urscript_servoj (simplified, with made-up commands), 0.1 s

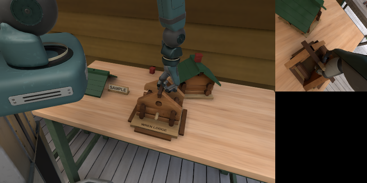R joints -9 44 120 15 40, 435 96 972, -50 31 -81, 70 -40 -59, 0, tips 28 49 118, 23 70 98, 5 40 63. Torso joints 835. Base. Camera 132 -428 1375, 30 76 -57, 93 -35 2
servoj([-0.1641, 0.7684, 2.0858, 0.2694, 0.6987])
rq_move(255)
set_thumb([0.028, 0.049, 0.118])
set_index([0.023, 0.070, 0.098])
set_middle([0.005, 0.040, 0.063])
set_torso([0.835])
set_base([0.000, 0.000, 0.0000])

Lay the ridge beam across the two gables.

servoj([-0.1675, 0.7929, 2.0729, 0.2704, 0.6853])
set_thumb([0.026, 0.058, 0.114])
set_index([0.023, 0.069, 0.099])
set_middle([0.006, 0.040, 0.064])
set_base([0.000, 0.000, 0.0002])
